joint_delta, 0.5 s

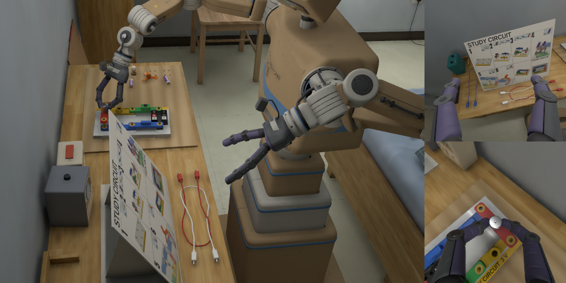R joints 104 21 -119 66 -35 15 -166, 614 -155 84, 40 39 -83, 67 -74 -2, 17, tips 0 -17 145, 0 16 146. L joints 68 128 -28 144 -50 13 -146, 324 444 327, 81 -4 -58, -14 -98 -12, 126, tips 0 75 146, 0 -74 147. Torso joints 398. Base. Camera 528 1270 1016, -15 -78 -60, -99 15 5

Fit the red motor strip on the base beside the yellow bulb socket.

R483516500530528453495485t500523489i500466480
